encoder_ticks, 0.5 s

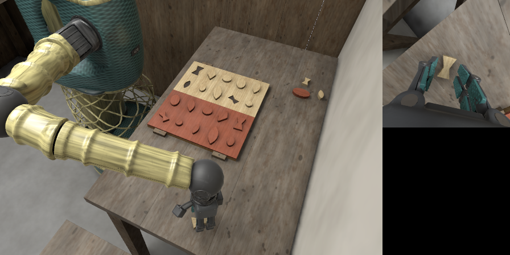R joints 129 55 40 86 -67 -76 -22, 790 -522 47, 0 0 -100, -65 76 0, 48. Torso joints 475. Base. Camera 906 -813 852, -29 55 -78, 88 47 0
3517,2678,2501,3024,1284,1182,1797,48,475,0,0,2048

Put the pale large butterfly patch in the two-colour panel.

3510,2679,2494,3030,1281,1197,1801,48,475,0,0,2048
